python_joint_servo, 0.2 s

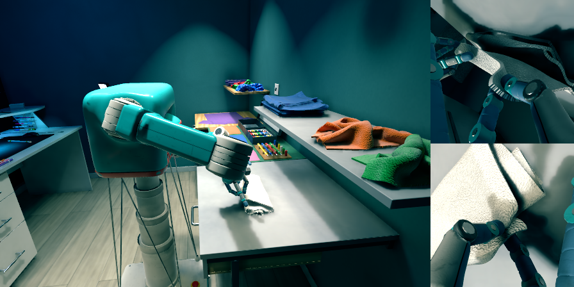R joints 70 43 -90 124 39 -81 -77, 399 -132 818, 44 1 -90, -90 -1 -44, 2, tips 0 -6 122, 85 0 117, 0 9 122, -83 0 119. L joints 8 12 -13 111 -119 76 128, 401 75 835, 23 -83 -51, -11 49 -86, 0, tips 0 7 125, 84 0 118, 0 -6 128, -76 0 122. Torso joints 435. Base. Camera 267 -899 1298, 4 94 -33, 100 -5 -3
right.servo_j([1.214, 0.743, -1.571, 2.163, 0.685, -1.413, -1.336])
right.gripper.move(0.002)
right.move_thumb(0.000, -0.006, 0.122)
right.move_index(0.085, 0.000, 0.117)
right.move_middle(0.000, 0.009, 0.122)
right.move_ring(-0.083, 0.000, 0.119)
left.servo_j([0.139, 0.211, -0.221, 1.945, -2.074, 1.322, 2.234])
left.gripper.move(0.000)
left.move_thumb(0.000, 0.007, 0.125)
left.move_index(0.084, 0.000, 0.118)
left.move_middle(0.000, -0.006, 0.128)
left.move_ring(-0.076, 0.000, 0.122)
torso.move(0.435)
base.move(0.000, 0.000, 0.000)

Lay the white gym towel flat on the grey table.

right.servo_j([1.193, 0.732, -1.580, 2.209, 0.710, -1.444, -1.305])
right.gripper.move(0.000)
right.move_thumb(0.000, 0.020, 0.101)
right.move_index(0.086, 0.000, 0.117)
right.move_middle(0.000, -0.026, 0.090)
right.move_ring(-0.084, 0.000, 0.118)
left.servo_j([0.085, 0.230, -0.240, 2.007, -2.062, 1.350, 2.243])
left.move_thumb(0.000, -0.025, 0.097)
left.move_index(0.085, 0.000, 0.118)
left.move_middle(0.000, 0.044, 0.080)
